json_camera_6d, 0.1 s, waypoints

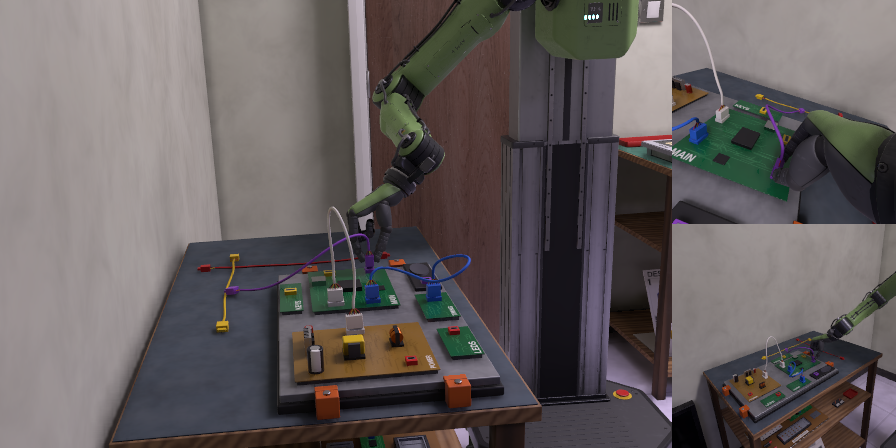R 61 58 1357, 1 100 -7, -100 1 -4, 3, tips 16 34 124, 16 59 125, 7 45 63, -10 43 56. Base. Camera 1271, -5 -96 -27
{"arm": {"position": [0.061, 0.058, 1.357], "rotation": [0.037, -0.072, -0.997, -0.999, 0.008, -0.038], "gripper": 0.003, "thumb": [0.016, 0.034, 0.124], "index": [0.016, 0.059, 0.125], "middle": [0.007, 0.045, 0.063], "ring": [-0.010, 0.043, 0.056]}, "base": [0.000, 0.000, 0.000]}

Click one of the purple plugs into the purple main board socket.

{"arm": {"position": [0.060, 0.060, 1.360], "rotation": [0.188, -0.096, -0.978, -0.981, 0.037, -0.192], "gripper": 0.000, "thumb": [0.017, 0.051, 0.118], "index": [0.019, 0.041, 0.118], "middle": [0.007, 0.045, 0.063], "ring": [-0.010, 0.043, 0.056]}, "base": [0.000, 0.000, 0.000]}
